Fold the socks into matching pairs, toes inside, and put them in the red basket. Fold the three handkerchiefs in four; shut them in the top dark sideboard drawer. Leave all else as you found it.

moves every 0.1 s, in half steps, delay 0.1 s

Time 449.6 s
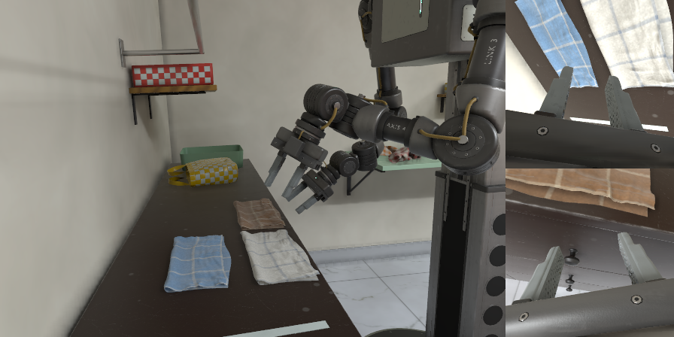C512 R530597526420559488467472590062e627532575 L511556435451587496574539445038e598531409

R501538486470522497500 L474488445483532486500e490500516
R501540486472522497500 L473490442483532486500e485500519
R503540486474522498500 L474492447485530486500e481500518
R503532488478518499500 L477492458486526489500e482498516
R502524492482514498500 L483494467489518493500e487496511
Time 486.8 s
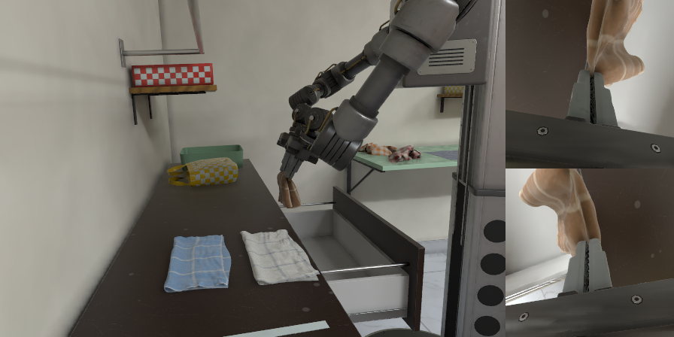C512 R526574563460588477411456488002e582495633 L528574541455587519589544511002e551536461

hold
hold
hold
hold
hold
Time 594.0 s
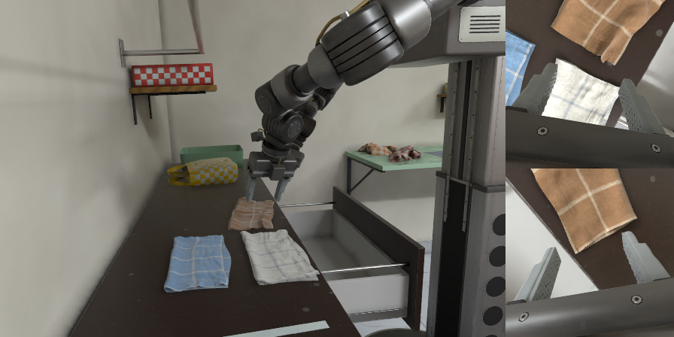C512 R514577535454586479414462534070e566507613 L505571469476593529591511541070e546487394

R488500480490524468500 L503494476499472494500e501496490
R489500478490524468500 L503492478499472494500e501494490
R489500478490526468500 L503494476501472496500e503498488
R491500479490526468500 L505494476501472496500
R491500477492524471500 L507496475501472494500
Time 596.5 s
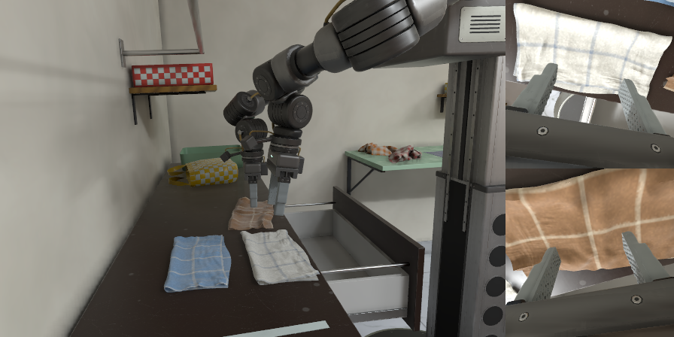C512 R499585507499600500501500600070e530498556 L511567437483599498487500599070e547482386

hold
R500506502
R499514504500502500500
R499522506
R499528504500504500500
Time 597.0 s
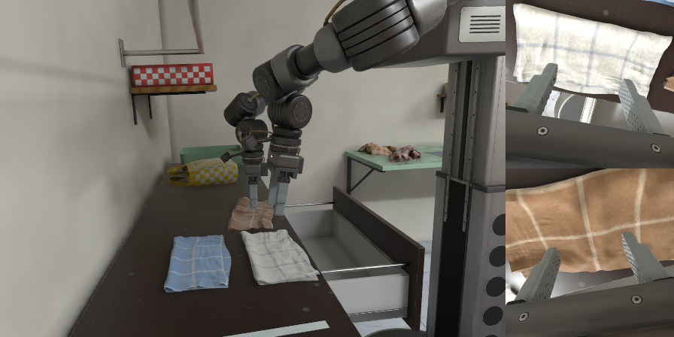C512 R499587508499600500501500600070e530499556 L511567437483599498487500599070e547482386

R500530502
R500530502500502500500
R500526502
R500518500
R502510498
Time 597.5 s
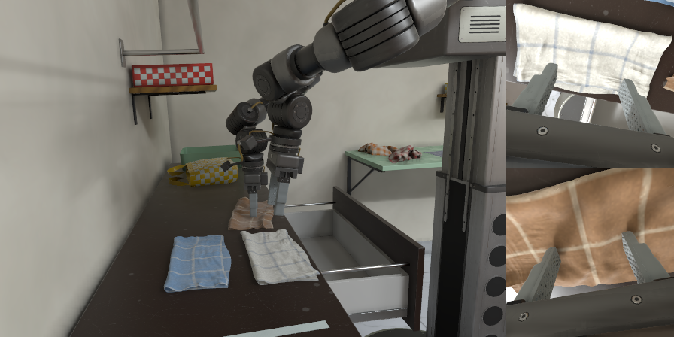C512 R499594508500600500503500600070e532501554 L511567437483599498487500599070e547482386

hold
R500502500500500500497
R500502500500500500490
R500502500500500500490
R500502500500500500505
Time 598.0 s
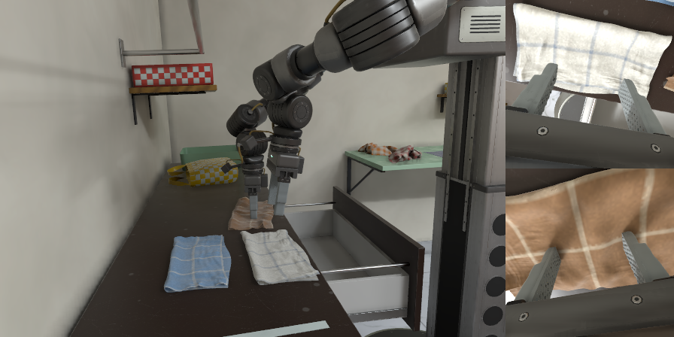C512 R499595508499600500503500600068e532501554 L511567437483598498487500599070e547482386

R502502500500500500509
hold
hold
R500502502
hold
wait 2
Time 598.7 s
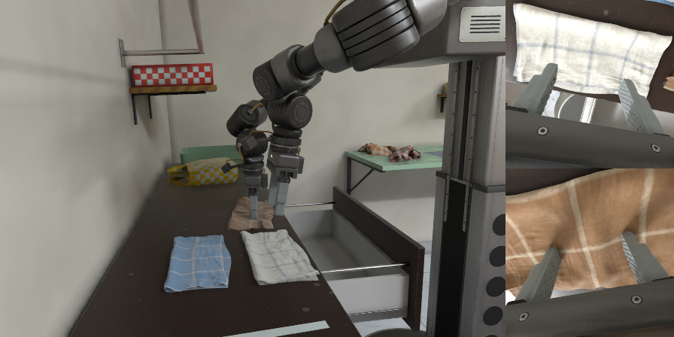C512 R499595508499600500503500600070e532501554 L511567437483599498487500599070e547482386

hold
hold
R500502500500500500497
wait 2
R502502500500500500497
hold
R502504502500500500497
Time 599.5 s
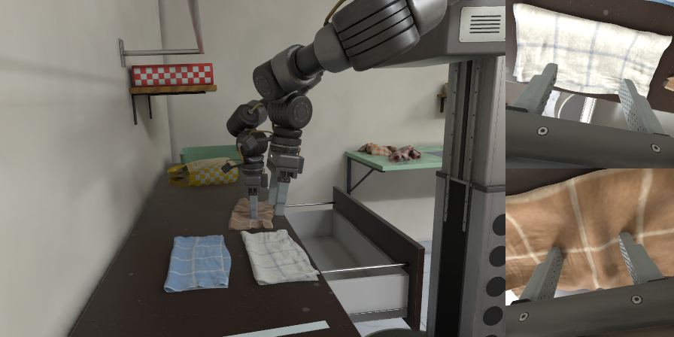C512 R499595508499600500503500600064e532501554 L511567437483599498487500599070e547482386

hold
R500502502500500500497
hold
R500504500500500500497
hold
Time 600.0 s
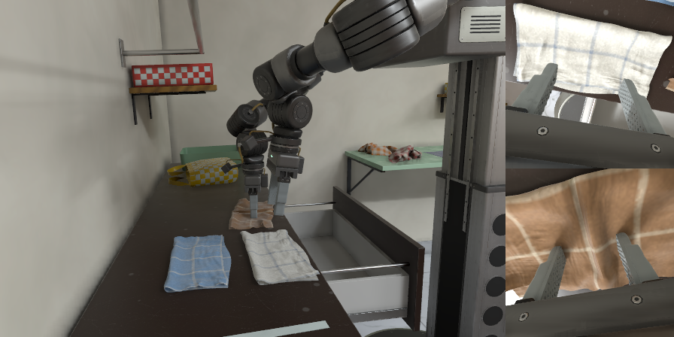C512 R499595508499600500503500600055e532501554 L511567437483599498487500599070e547482386

R500502500500500500497
L500500500
R500502500500500500497
hold
R502502502500500500497
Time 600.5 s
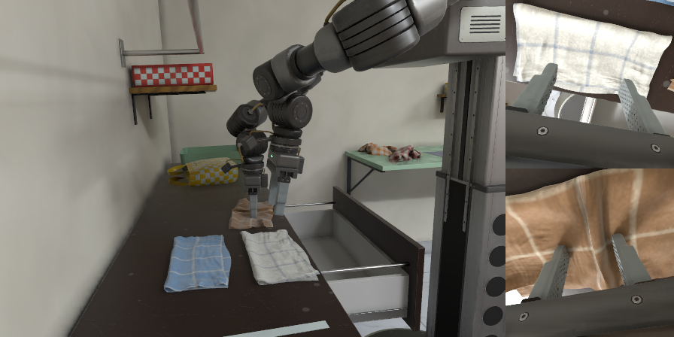C512 R499595508499600500503500600050e532501554 L511567437483599498487500599070e547482386

hold
R502504502500500498497
hold
R500502500500500500497
hold
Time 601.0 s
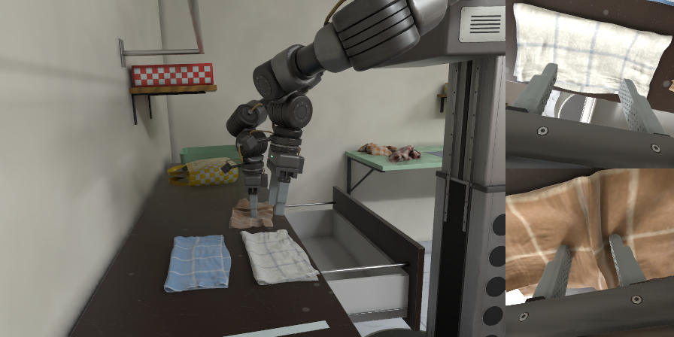C512 R499595508500600500503500600041e532501554 L511567437483598498487500599070e547482386

R500502500500500500497
hold
R500502500500500500497
hold
R502504500500500500497
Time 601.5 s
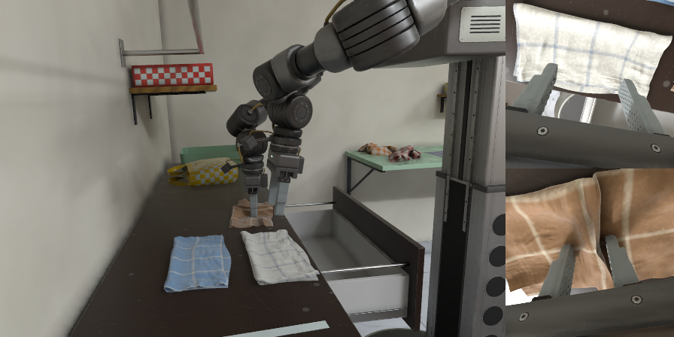C512 R499595508499600500503500600035e532501554 L511567437483599498487500599070e547482386

hold
R502502502500500500497
hold
R500504500500500500497
hold
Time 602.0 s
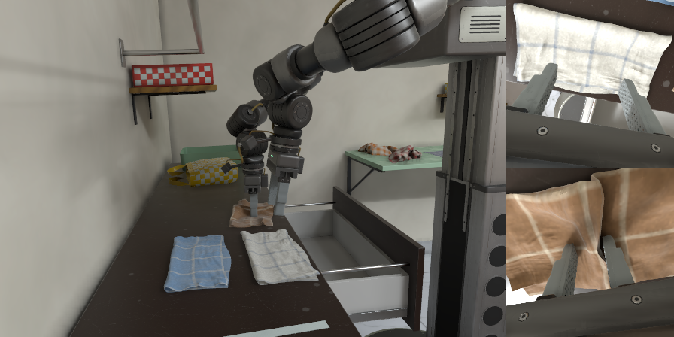C512 R499595508499600500503500600027e532501554 L511567437483599498487500599070e547482386

R500502500500500500497
hold
R500504502500500500497
hold
R502502502500500500497
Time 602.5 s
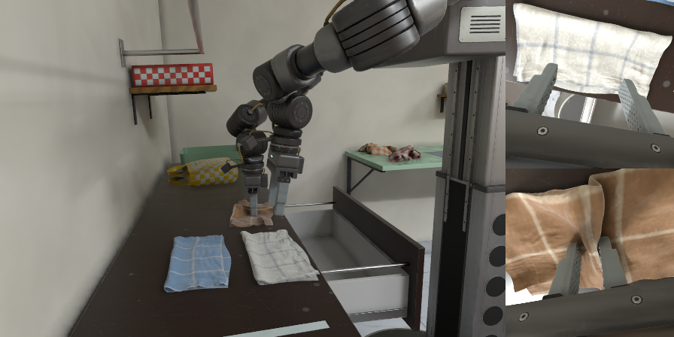C512 R499595508499600500503500600021e532501554 L511567437483598498487500599070e547482386

hold
R500504500500500500497
hold
R502502500500500500497
hold
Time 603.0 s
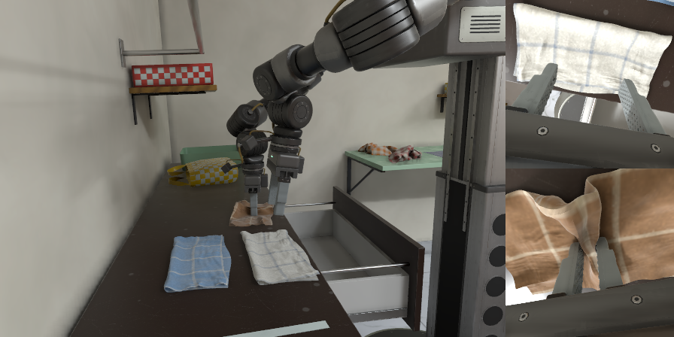C512 R499595508499600500503500600014e532501554 L511567437483598498487500599070e547482386

R500504502500500500497
hold
R500502502500500500497
hold
R500504500500500498497
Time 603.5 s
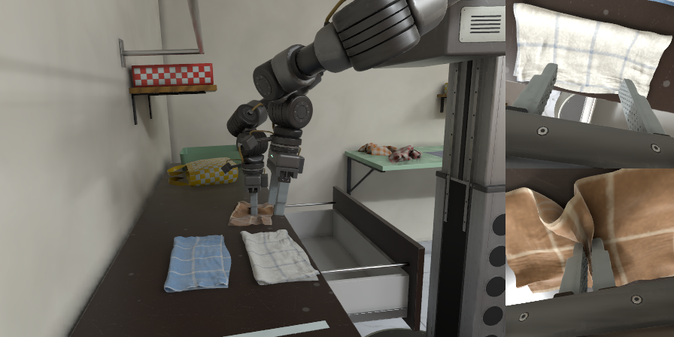C512 R499595508499600500503500600007e532501554 L511567437483598498487500599070e547482386

hold
R502502500500500500500
hold
hold
R500504502500500500507
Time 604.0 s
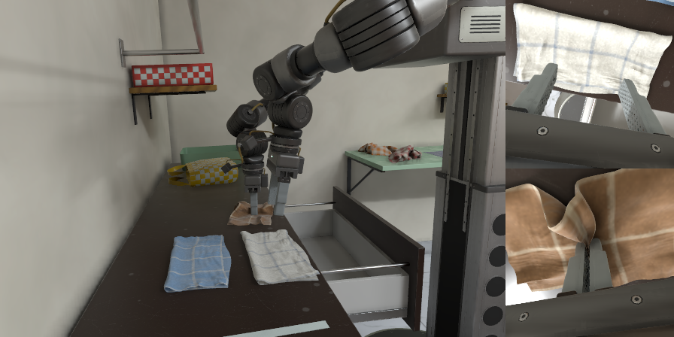C512 R499595508499600500503500600003e532501554 L511567437483599498487500599070e547482386

hold
hold
hold
hold
R500502500500500500504
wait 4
R500488502
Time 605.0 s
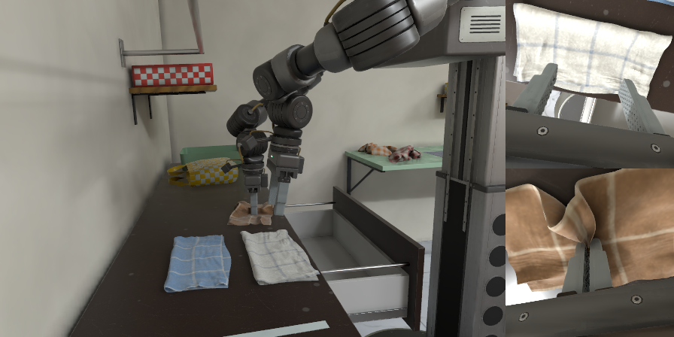C512 R499595508499600500503500600003e532501554 L511567437483599498487500599070e547482386

R500470502
R500446500
R500430500
R500422498496500499500e474464531
R501420496490498501500e468452542
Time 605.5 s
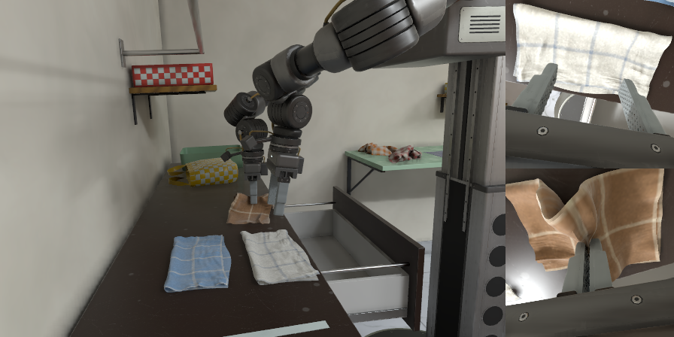C512 R499582508499600499503501600003e529497559 L511567437483599498487500599070e547482386

R505416495480496501500e472450565
R513420490471494502500e484456581
R520442486467494504500e502480581
R526468483467494504500e521504575
R535490478465496504500
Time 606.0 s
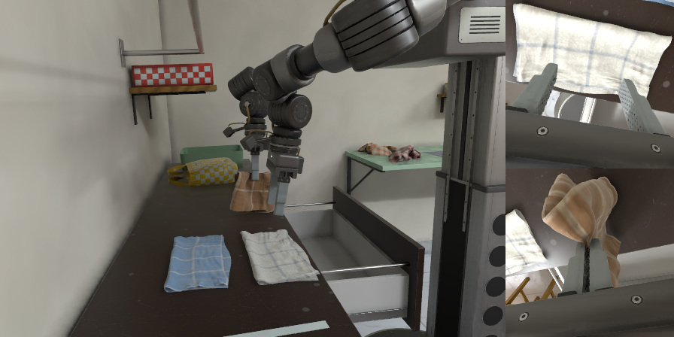C512 R502566505496597477499523597003e527490576 L511567437483599498487500599070e547482386

R541496475463496503500e548542565
R550500472466496502500e555548559
R554502471465496504500
R558504469465496504500
R562504470465496504500
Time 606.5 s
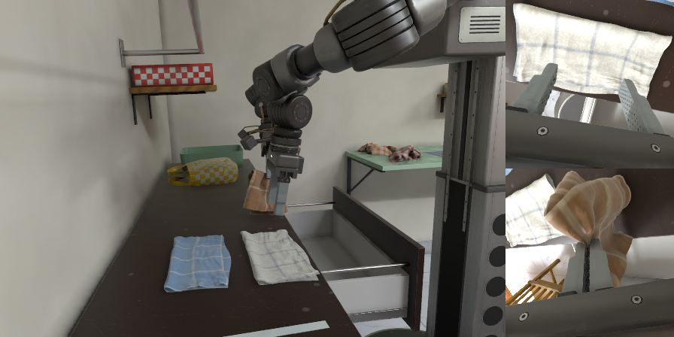C512 R514566498495586450494550586003e540501590 L511567437483599498487500599070e547482386

R560504469466496502500
R560508469466496502500
R560514469466498500500
R564522470466500498500
R567528468466500498500
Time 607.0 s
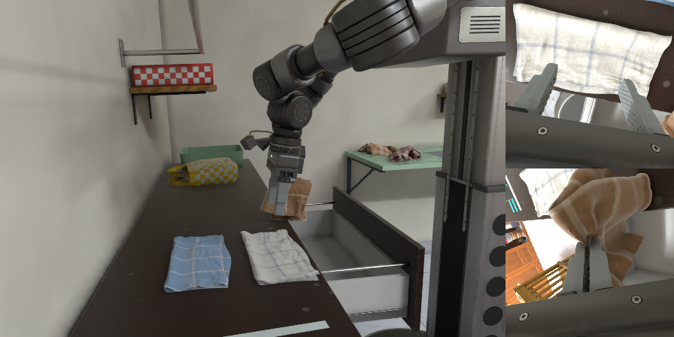C512 R529569490496568427493573568003e556511598 L511567437483599498487500599070e547482386

R565532468468500500500
R556530473474500501500
R543524479480500499500
R522512489
R508504497496500499500
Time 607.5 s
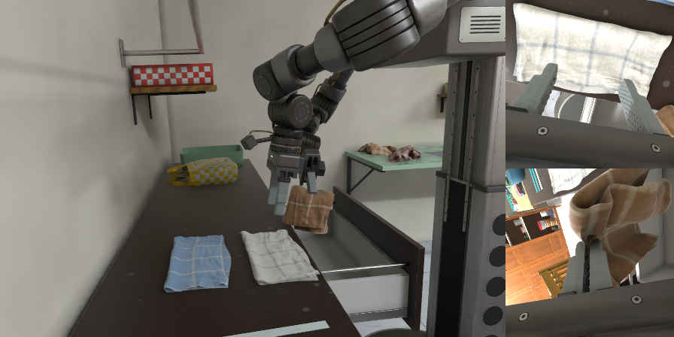C512 R541575485496553415493585553003e569519598 L511567437483599498487500599070e547482386

R500500500
hold
hold
hold
hold
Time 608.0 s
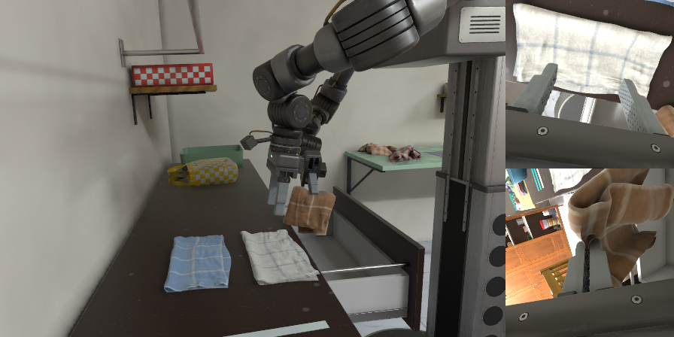C512 R541575485496552415493585553003e569519598 L511567437483599498487500599070e547482386

hold
hold
hold
hold
hold
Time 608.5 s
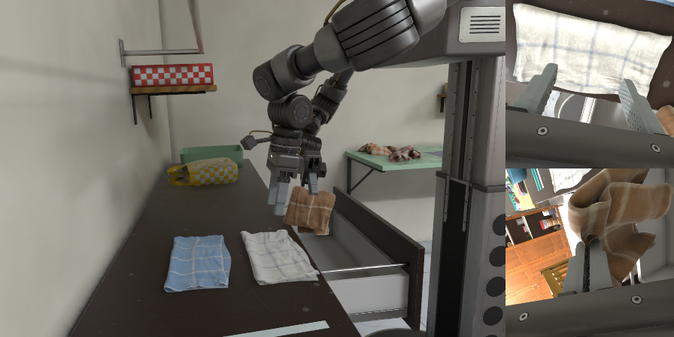C512 R541575485496552415493585553003e569519598 L511567437483599498487500599070e547482386

hold
hold
hold
hold
hold
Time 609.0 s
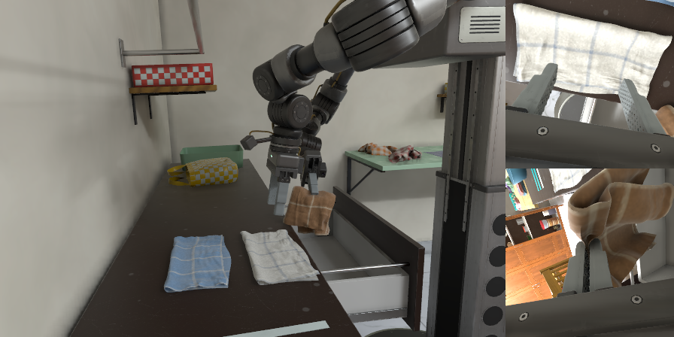C512 R541575485496552415493585553003e569519598 L511567437483599498487500599070e547482386

hold
hold
hold
hold
R502502496498500500500
R517508474492496497500e498510482
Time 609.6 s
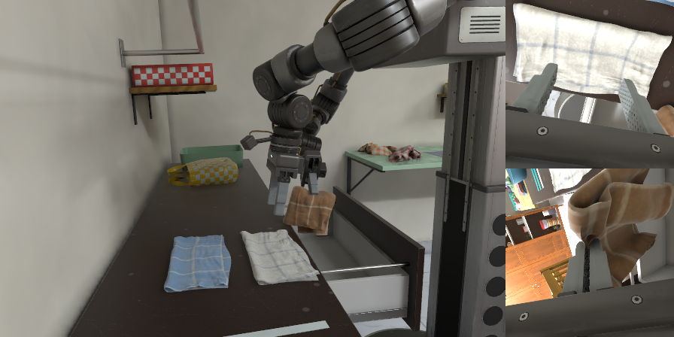C512 R541575485496552415493585553003e569519598 L511567437483599498487500599070e547482386

R531516449485492494500e501520460
R539522432481492494500e505528446
R539522434483492494500e509528445
R526514457488494497500
hold
